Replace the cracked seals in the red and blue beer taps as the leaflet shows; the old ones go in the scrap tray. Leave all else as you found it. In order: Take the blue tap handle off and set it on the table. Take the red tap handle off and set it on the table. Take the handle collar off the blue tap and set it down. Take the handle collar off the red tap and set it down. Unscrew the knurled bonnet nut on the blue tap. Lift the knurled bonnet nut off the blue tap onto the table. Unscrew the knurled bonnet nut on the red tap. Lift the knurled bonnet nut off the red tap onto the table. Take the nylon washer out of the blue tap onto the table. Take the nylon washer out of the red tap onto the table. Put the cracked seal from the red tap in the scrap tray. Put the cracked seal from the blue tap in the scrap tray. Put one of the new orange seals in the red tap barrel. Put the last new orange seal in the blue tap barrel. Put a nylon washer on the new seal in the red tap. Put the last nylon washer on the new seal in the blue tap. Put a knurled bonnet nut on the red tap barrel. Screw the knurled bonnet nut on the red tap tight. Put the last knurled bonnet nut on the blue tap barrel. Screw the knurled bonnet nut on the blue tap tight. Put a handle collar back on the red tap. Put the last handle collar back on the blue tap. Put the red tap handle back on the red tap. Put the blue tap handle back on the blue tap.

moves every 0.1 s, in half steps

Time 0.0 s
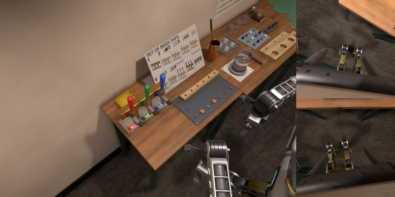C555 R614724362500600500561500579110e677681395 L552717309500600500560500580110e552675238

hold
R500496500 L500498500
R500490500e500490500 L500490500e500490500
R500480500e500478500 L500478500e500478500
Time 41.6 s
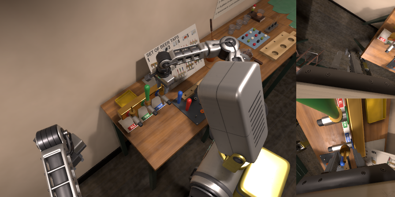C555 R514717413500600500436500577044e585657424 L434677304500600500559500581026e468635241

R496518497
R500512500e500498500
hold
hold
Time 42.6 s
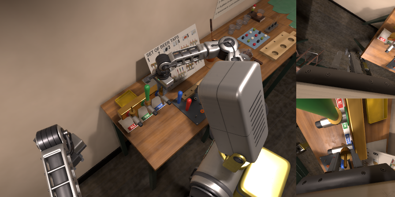C555 R513719412500600500437500577032e584657424 L434677304500600500559500581026e468635241

R500500502500500500490
R500500502500492500490
R500500502500476500490
R500500502500448500500
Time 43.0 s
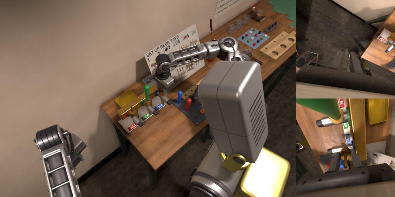C555 R514719412500600500431500573032e584657424 L434677303500600500559500581026e468635241

R500500502500416500500
R500500502500396500500
R500500502500390500500
R500500502500388500500e500500500
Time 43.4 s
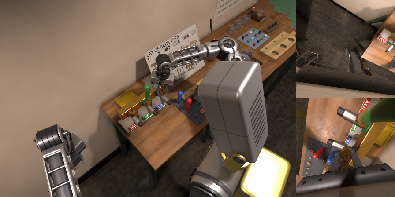C555 R514719412500600500401500512032e584659424 L434677303500600500559500581026e468635241

R500500502500388500500
R498500502500388500500
R498500502500388500500
R498500502500388500500
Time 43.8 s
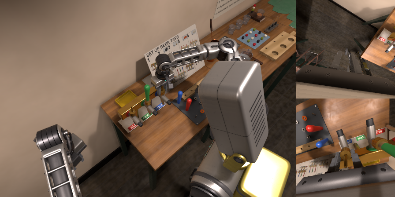C555 R514719412501600500424500435032e584659425 L434677304500600500559500581026e468635241

R498500502500390502500e502500500
R498500502500390502500
R498500502500388502500
R498500502500404500500
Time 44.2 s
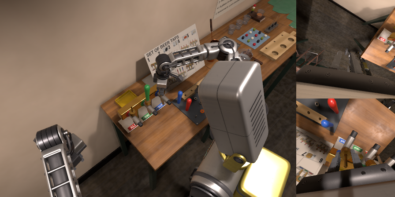C555 R514719412501600500495500400032e584660425 L434677303500600500559500581026e468635241

R498500502500432500500
R498500500500460500500
R498500500500482502500
hold
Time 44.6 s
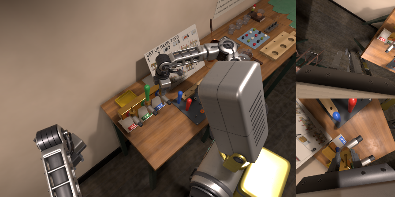C555 R514719412501600500528500404032e584661425 L434677304500600500559500581026e468635241

hold
R498500500500500500510
hold
R498500500500502500500
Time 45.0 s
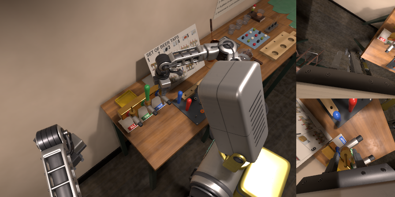C555 R514719412500600500529500404042e584661425 L434677304500600500559500581026e468635241

R500500500500516500500
R500500500500536500500
R500500500500568500500
R500500500500596500500e500488498
